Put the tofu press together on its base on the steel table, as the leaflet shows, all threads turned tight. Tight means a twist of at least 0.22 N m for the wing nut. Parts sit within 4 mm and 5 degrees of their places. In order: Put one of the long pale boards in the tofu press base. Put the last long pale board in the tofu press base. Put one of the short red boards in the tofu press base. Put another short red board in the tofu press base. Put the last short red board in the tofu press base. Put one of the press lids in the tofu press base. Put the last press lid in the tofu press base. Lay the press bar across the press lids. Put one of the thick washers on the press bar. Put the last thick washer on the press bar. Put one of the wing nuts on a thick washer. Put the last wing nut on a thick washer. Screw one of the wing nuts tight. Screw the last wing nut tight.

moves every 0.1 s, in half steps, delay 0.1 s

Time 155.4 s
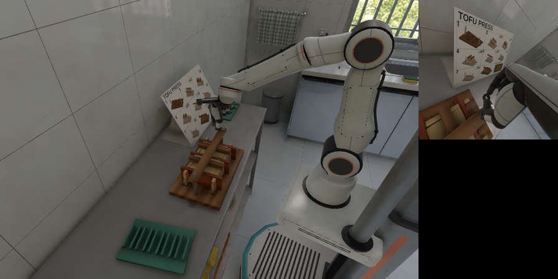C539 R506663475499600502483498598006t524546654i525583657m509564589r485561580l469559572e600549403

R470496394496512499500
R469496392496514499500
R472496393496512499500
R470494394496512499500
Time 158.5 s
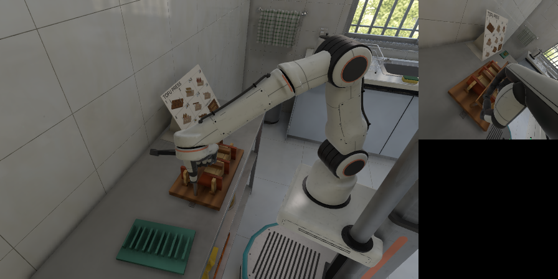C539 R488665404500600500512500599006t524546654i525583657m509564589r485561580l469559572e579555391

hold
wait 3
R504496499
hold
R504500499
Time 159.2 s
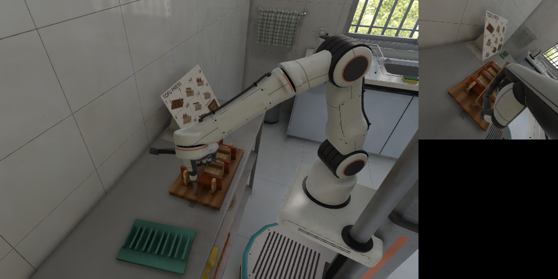C539 R488664404500600500512500599006t524546654i525583657m509564589r485561580l469559572e580555391

R504506499
R504510499
R502510502
R502494502
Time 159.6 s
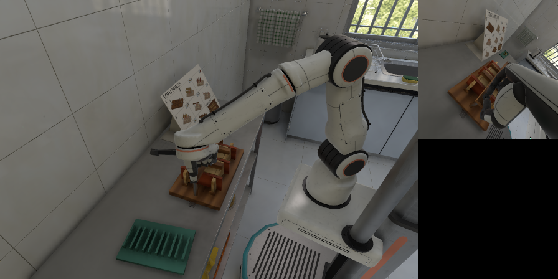C539 R488665403500600500512500599006t525546654i525583657m509564589r485561580l469559572e579555391

hold
hold
hold
hold
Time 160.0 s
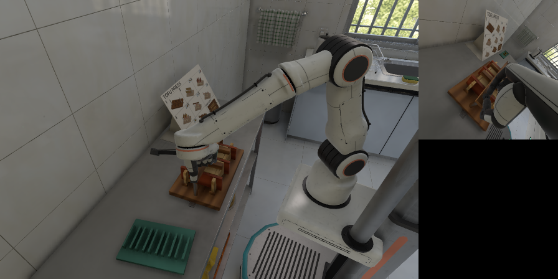C539 R488665403500600500512500599006t525546654i525583657m509564589r485561580l469559572e580555391

hold
Rt500503499i500497499
Rt500501500i500499500
R502496500t500499500i500501500
Rt500498500i500502500
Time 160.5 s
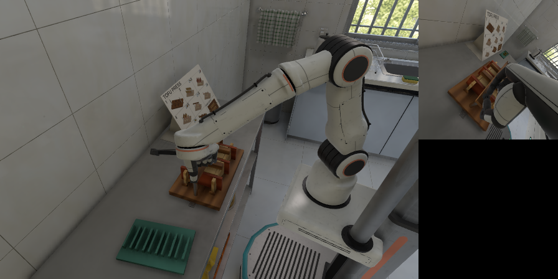C539 R488665403500600500512500599006t525546654i525583657m509564589r485561580l469559572e580555391

R502498502t500497500i500503500
Rt500495500i499507500m500499503r500499502l500499502
Rt500494500i499509499m500499508r501496505l501497504
Rt500497500m500499508r500497509l501497508
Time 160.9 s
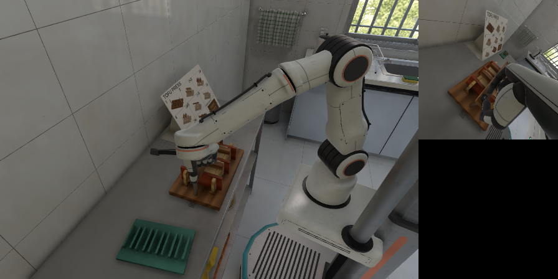C539 R488665403500600500512500599012t525542654i525588657m509563590r486560581l469559573e580555391

Rm499500509r500500506l501499505
Rm499500508r500500504l500499503
Rm500499507r500500503l500500502
Rm500500503l500500502
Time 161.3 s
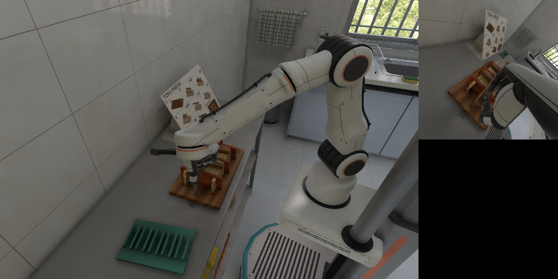C539 R488665403500600500512500599017t524540654i524594656m509562602r486558588l469556580e580555391

Ri500499500m500500502r500500503l501500502
Rr500500503l501500502
Rl501500502
R502490500m500500501r500499502l500500502
R502472502
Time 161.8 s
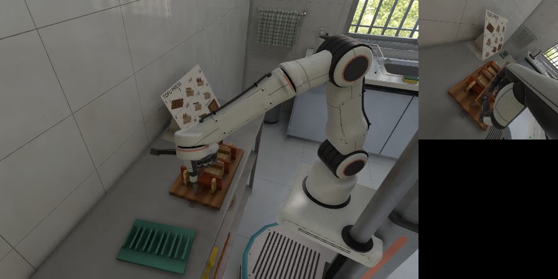C539 R488665403500600500512500599016t524540654i524593656m509562605r486558593l470556583e580555391

R504462509t500501500i500499500
R509470525500498500500t500503499i500497499m500500497r500500497l501500498
R515482546500494500500t500501500i500499500m500500501r500501500l501499500
R523494567500490500500m500500501r500500501
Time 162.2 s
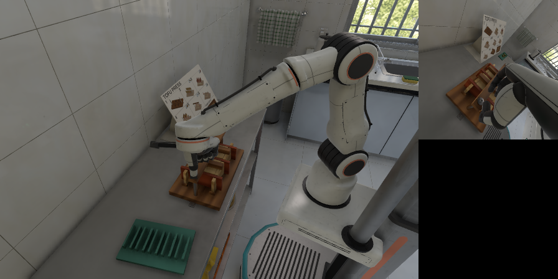C539 R489659406500600500511500599015t525541654i524592656m509562605r486557593l469556584e583553392

R529500586500488502500t500499501l500500502
R530502596500488502500
R532502602502488500500
R532502602502486500500
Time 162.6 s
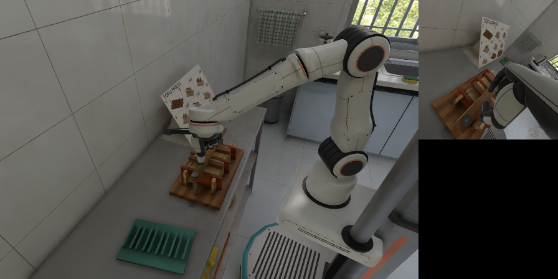C539 R494659423500600499502501600015t524541655i525592656m509561605r486557594l470556585e592551397

R532502604502486502500
R534502603502486502500
R532502602504486501500
R532502604504488501500
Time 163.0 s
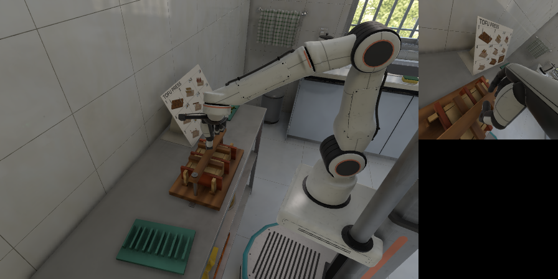C539 R500660445500600498491502600015t524541655i525592656m509562605r486557594l470556585e599549400

R534502602502488502500
R532502604504486501500
R532502604504486501500
R531502600504488501500
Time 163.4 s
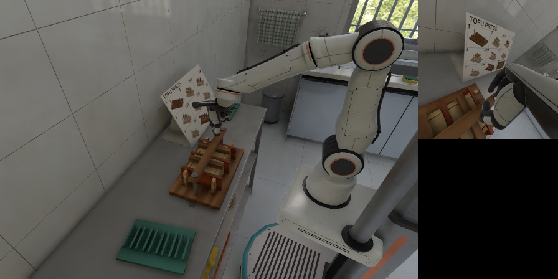C539 R506660468500600499481501598015t524541655i525592656m509562605r486557594l470556585e603549402

R532502602502488502500
R532502604502486502500
R532502604504486501500
R532502602504488501500
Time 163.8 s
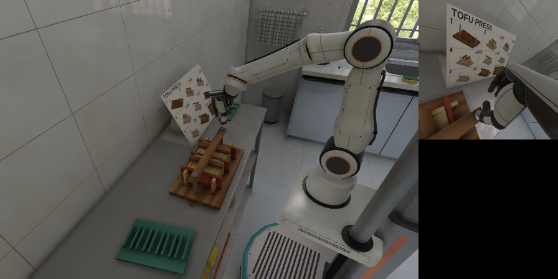C539 R512661490500600498470501595015t524541655i525592656m509562605r486557594l470556585e601550406

R532502602504488501500
R532502602504488501500
R532502602502488502500
R532502606502486502500
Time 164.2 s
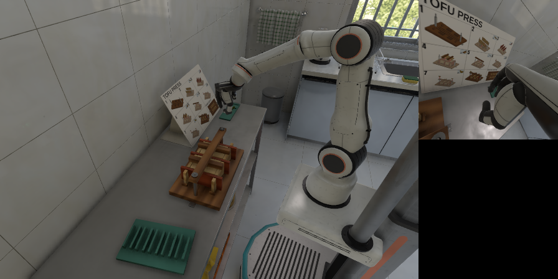C539 R519662512500600499461501592015t524541655i525592656m509562605r486557594l470556585e597551414

R532502606502486502500
R532502604504486501500
R529504600504488501500
R531506600502488502500
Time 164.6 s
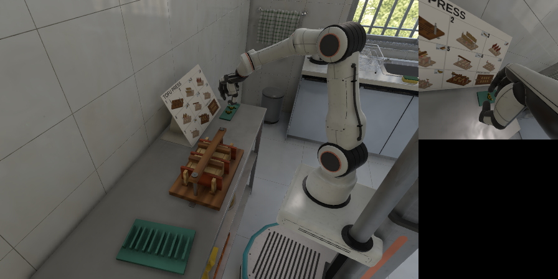C539 R525663534500600499451501587015t524541655i525592656m509562605r486557594l470556585e594556428

R528514596502488502500
R526530585502488502500
R519548566502492502500
R513562546502494502500
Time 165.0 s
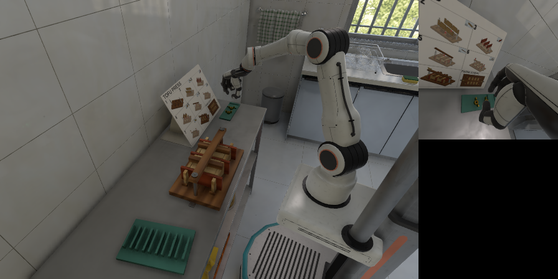C539 R531667555500600499443501582015t524541655i525592656m509562605r486557594l470556585e592563443

R507568525
R504570511
R500566502
R500554498
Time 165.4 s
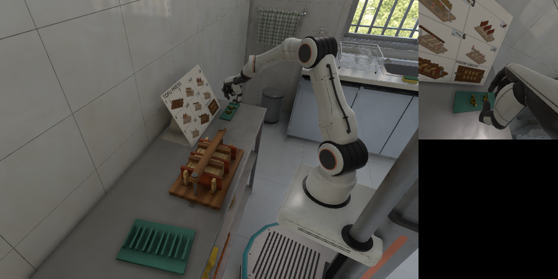C539 R533681562500600499441501580015t524541655i525592656m509562605r486557594l470556585e590571453

R499534496502500502500
R499514496
hold
hold
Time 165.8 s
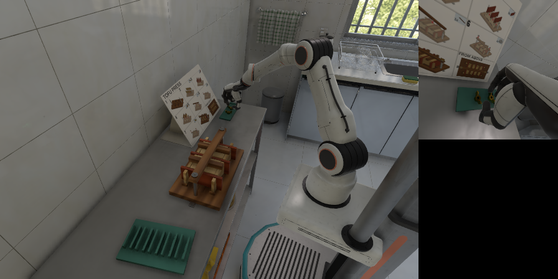C539 R533689562500600500441500580015t524541655i525592656m509562605r486557594l470556585e589573455

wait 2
R499498496
hold
R499496496
hold
